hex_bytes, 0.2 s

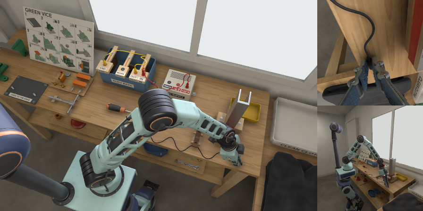R 347 1066 306, 42 90 -13, 30 -1 95, 11. Base. Camera 1091, -1 87 49, 100 1 0

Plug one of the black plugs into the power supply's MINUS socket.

7BE7BF7BB8108257F8FFF800800800
